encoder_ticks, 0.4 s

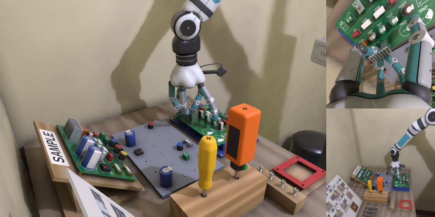R joints 7 40 100 -2 43 -26, 588 -67 62, -6 -2 -100, 93 36 -7, 18, tips 0 -19 146, 89 -29 145, 10 13 146, -10 13 145, -93 -30 144. Torso joints 715. Base. Camera 790 605 420, -16 -88 -45, -98 19 -3
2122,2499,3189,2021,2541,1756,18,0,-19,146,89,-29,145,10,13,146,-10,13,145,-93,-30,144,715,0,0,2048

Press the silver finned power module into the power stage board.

2123,2516,3186,2021,2528,1756,3,0,-1,135,89,-29,145,13,0,141,-14,0,141,-93,-30,144,714,0,0,2048
